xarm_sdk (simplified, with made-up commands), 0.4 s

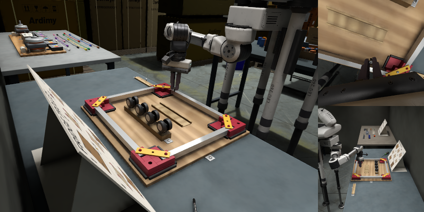R 529 1 82, 0 -1 -100, 72 -69 1, 10. Base. Camera 917 778 420, -34 -83 -45, -93 36 5
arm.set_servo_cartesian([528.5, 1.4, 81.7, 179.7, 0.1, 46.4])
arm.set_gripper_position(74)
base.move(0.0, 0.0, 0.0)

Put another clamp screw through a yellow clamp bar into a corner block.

arm.set_servo_cartesian([494.3, 111.1, 85.5, 179.8, 0.0, 71.9])
arm.set_gripper_position(3)
